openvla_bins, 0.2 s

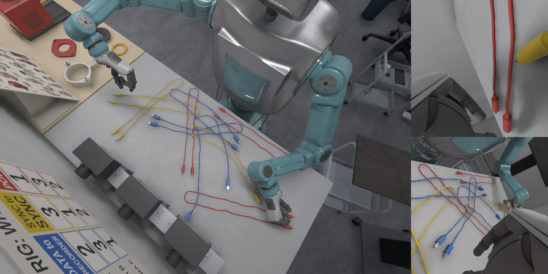R -301 -188 740, -14 62 78, 95 31 -8, 14, tips 15 26 125, 16 67 125, 6 43 74. L 304 290 723, 79 41 46, 25 -90 37, 12, tips 15 -28 124, 15 -65 126, 7 -44 74. Base. Camera 809, 4 -37 -93

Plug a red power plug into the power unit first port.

128 128 128 128 128 128 38 128 128 128 128 128 128 128 128 128 133 134 136 128 127 126 31 128 128 128 128 128 128 128 128 128 128 128 128
